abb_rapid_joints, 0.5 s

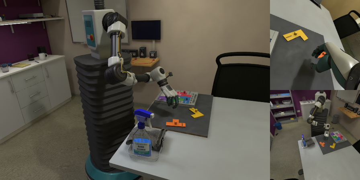R joints -35 32 114 -10 -83 104, 202 -457 80, 0 1 -100, 10 -99 -1, 25, tips 15 27 124, 24 66 126, 7 67 125, -10 41 66, -21 39 60. Torso joints 444. Base. Camera -603 -1260 664, 51 77 -38, 82 -57 -5
MoveAbsJ [-34.8,31.9,113.9,-10.4,-82.9,103.9], vmax, fine, tool0;
g_MoveTo 24.7;
Set_thumb [15.0,26.9,124.5];
Set_index [24.1,66.2,125.8];
Set_middle [6.7,67.0,125.5];
Set_ring [-9.6,40.6,65.8];
Set_little [-21.1,38.8,59.6];
Set_torso [444.3];
Set_base [0.0,0.0,0.0];

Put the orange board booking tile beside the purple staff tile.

MoveAbsJ [-34.3,39.2,111.1,1.3,-92.4,123.2], vmax, fine, tool0;
g_MoveTo 24.9;
Set_thumb [15.1,26.7,124.5];
Set_index [24.1,66.3,125.7];
Set_middle [6.8,67.1,125.5];
Set_ring [-9.7,40.3,65.5];
Set_little [-20.9,38.8,59.7];
